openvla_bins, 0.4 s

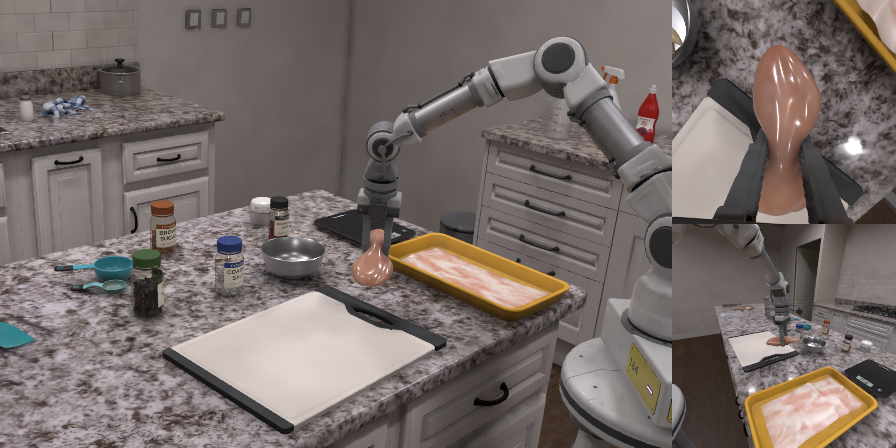R 79 65 1594, -4 90 44, 99 10 -11, 27. Camera 1639, 6 -94 -35

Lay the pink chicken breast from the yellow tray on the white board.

88 149 70 130 93 115 62
